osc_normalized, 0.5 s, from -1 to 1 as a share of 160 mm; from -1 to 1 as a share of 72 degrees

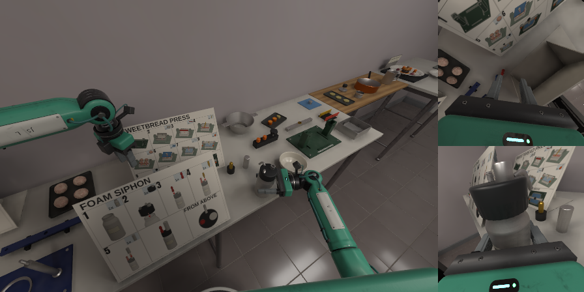R 539 -223 69, 15 98 -15, 99 -15 0, 69. L 547 259 261, 0 -1 -100, -54 -84 0, 39. Base. Camera 137 -8 704, 71 -7 -70, -10 -100 0

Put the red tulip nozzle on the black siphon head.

[0.000, 0.003, 0.001, 0.000, 0.000, 0.000, -0.05, -0.176, 0.357, -0.619, -0.002, 0.003, 0.231, 0.29, 0.000, 0.000, 0.000]
